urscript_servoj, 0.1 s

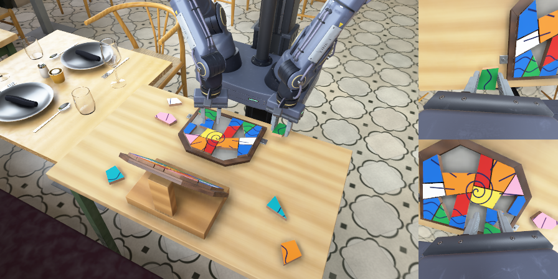R joints -18 44 15 115 -44 42 40, 361 -21 60, 0 0 -100, 48 -88 0, 40. L joints 0 20 0 139 -47 29 38, 288 210 61, 0 1 -100, -9 -100 -1, 40. Torso joints 488. Base. Camera 1048 374 789, -60 -35 -72, -50 87 -1
servoj([-0.3195, 0.7594, 0.2670, 2.0085, -0.7694, 0.7383, 0.7028]) # right
rq_move(162) # right
servoj([-0.0048, 0.3494, 0.0068, 2.4314, -0.8136, 0.5040, 0.6700]) # left
rq_move(162) # left
set_torso([0.488])
set_base([0.000, 0.000, 0.0000])

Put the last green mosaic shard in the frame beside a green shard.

servoj([-0.1116, 0.6838, 0.3205, 2.0744, -0.8439, 0.7390, 0.2694]) # right
servoj([-0.1325, 0.4473, 0.1275, 2.4095, -0.8512, 0.5336, 0.5698]) # left
rq_move(253) # left
set_base([0.000, 0.000, 0.0002])
